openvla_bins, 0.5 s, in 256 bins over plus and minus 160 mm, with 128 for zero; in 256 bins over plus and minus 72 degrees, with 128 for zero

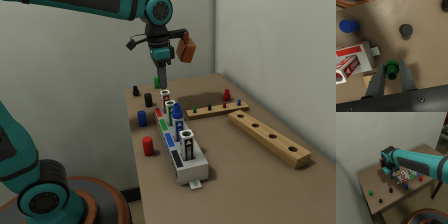R -17 -99 789, 9 87 49, -21 -47 86, 25. Camera 402, -9 -87 -49

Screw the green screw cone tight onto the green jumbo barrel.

131 121 87 121 55 86 50
